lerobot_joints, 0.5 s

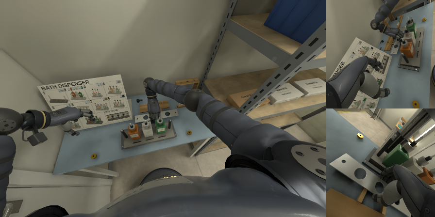R joints 63 1 -80 36 88 -105 -144, 508 -69 24, -2 -1 -100, -100 0 2, 48, tips 16 15 124, 21 78 126, 4 78 126, -12 78 122, -28 73 109. L joints 6 48 7 129 71 -88 -12, 411 275 215, 0 0 -100, -71 71 0, 62, tips 15 -8 125, 24 -85 125, 6 -85 125, -10 -40 66, -21 -39 60. Torso joints 817. Base. Camera 121 -17 658, 56 -13 -82, -23 -97 0
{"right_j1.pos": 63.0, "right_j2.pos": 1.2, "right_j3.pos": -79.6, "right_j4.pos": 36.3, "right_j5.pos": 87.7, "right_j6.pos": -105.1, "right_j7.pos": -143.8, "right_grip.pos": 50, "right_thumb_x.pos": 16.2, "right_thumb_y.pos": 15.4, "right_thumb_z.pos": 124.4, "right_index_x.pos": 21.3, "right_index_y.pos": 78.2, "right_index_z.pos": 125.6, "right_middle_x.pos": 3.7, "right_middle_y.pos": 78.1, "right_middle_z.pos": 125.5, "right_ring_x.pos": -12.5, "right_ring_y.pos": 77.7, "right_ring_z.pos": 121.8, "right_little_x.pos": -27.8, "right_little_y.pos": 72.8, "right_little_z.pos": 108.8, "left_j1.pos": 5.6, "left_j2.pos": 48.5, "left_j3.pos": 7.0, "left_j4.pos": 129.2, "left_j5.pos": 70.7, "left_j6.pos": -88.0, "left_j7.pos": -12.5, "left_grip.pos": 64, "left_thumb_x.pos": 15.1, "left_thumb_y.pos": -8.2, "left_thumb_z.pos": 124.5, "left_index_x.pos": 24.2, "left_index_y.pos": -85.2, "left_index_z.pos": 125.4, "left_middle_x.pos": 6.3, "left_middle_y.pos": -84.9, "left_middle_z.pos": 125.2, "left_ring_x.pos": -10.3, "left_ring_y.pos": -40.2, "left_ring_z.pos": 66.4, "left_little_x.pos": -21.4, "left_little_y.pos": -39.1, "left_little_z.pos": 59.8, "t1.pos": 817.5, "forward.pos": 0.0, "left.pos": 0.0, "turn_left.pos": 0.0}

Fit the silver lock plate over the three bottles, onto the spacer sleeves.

{"right_j1.pos": 64.4, "right_j2.pos": 4.1, "right_j3.pos": -77.9, "right_j4.pos": 43.3, "right_j5.pos": 88.9, "right_j6.pos": -107.9, "right_j7.pos": -139.3, "right_grip.pos": 34, "right_thumb_x.pos": 16.2, "right_thumb_y.pos": 54.4, "right_thumb_z.pos": 112.5, "right_index_x.pos": 20.8, "right_index_y.pos": 55.1, "right_index_z.pos": 120.6, "right_middle_x.pos": 4.1, "right_middle_y.pos": 65.2, "right_middle_z.pos": 122.5, "right_ring_x.pos": -12.3, "right_ring_y.pos": 72.7, "right_ring_z.pos": 121.1, "right_little_x.pos": -27.7, "right_little_y.pos": 72.7, "right_little_z.pos": 108.8, "left_j1.pos": 5.5, "left_j2.pos": 48.5, "left_j3.pos": 7.1, "left_j4.pos": 129.2, "left_j5.pos": 70.7, "left_j6.pos": -88.0, "left_j7.pos": -12.5, "left_grip.pos": 64, "left_thumb_x.pos": 15.0, "left_thumb_y.pos": -8.5, "left_thumb_z.pos": 124.5, "left_index_x.pos": 24.2, "left_index_y.pos": -86.0, "left_index_z.pos": 125.4, "left_middle_x.pos": 6.3, "left_middle_y.pos": -84.8, "left_middle_z.pos": 125.2, "left_ring_x.pos": -10.4, "left_ring_y.pos": -40.3, "left_ring_z.pos": 65.8, "left_little_x.pos": -21.1, "left_little_y.pos": -39.1, "left_little_z.pos": 60.0, "t1.pos": 817.6, "forward.pos": 0.0, "left.pos": -0.1, "turn_left.pos": 0.0}
